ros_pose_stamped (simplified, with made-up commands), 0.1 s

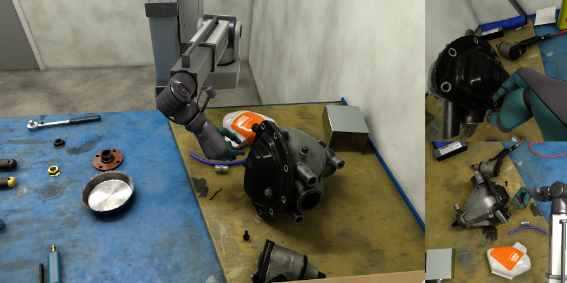R 35 -687 1064, 74 33 -58, 14 -93 -35, 6, tips 15 30 122, 16 65 122, 6 36 87, -9 31 78, -18 32 70. Camera -97 -1334 1703, 6 73 -69, 100 -8 0
pose: {position: {x: 0.0352, y: -0.6865, z: 1.0638}, orientation: {x: -0.889, y: 0.013, z: -0.416, w: 0.191}}
gripper: {position: 0.0063}
thumb: {thumb_x: 0.0148, thumb_y: 0.0296, thumb_z: 0.1216}
index: {index_x: 0.0155, index_y: 0.0653, index_z: 0.1225}
middle: {middle_x: 0.0061, middle_y: 0.0364, middle_z: 0.0866}
ring: {ring_x: -0.0087, ring_y: 0.0315, ring_z: 0.0784}
little: {little_x: -0.0179, little_y: 0.0323, little_z: 0.0700}

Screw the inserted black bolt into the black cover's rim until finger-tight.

pose: {position: {x: 0.0345, y: -0.6863, z: 1.0648}, orientation: {x: -0.909, y: -0.041, z: -0.395, w: 0.129}}
gripper: {position: 0.0060}
thumb: {thumb_x: 0.0149, thumb_y: 0.0295, thumb_z: 0.1216}
index: {index_x: 0.0147, index_y: 0.0661, index_z: 0.1225}
middle: {middle_x: 0.0061, middle_y: 0.0358, middle_z: 0.0866}
ring: {ring_x: -0.0087, ring_y: 0.0313, ring_z: 0.0776}
little: {little_x: -0.0176, little_y: 0.0326, little_z: 0.0708}
